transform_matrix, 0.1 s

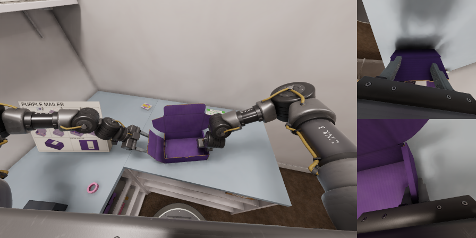R 504 -127 23, 41 6 -91, 14 -99 0, 9. L 446 189 103, 14 -62 -77, 98 -2 20, 70. Base. Head 3 48. Camera 127 5 662, 67 3 -74, 5 -100 0
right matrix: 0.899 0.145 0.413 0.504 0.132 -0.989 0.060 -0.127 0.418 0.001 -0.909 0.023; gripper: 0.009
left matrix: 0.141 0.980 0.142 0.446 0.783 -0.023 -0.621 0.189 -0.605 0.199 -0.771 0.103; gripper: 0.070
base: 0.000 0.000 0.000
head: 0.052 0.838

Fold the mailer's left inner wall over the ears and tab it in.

right matrix: 0.877 0.146 0.457 0.506 0.131 -0.989 0.065 -0.128 0.462 0.003 -0.887 0.016; gripper: 0.000
left matrix: 0.286 0.944 0.165 0.447 0.808 -0.145 -0.571 0.172 -0.515 0.297 -0.804 0.102
base: 0.000 0.000 -0.001
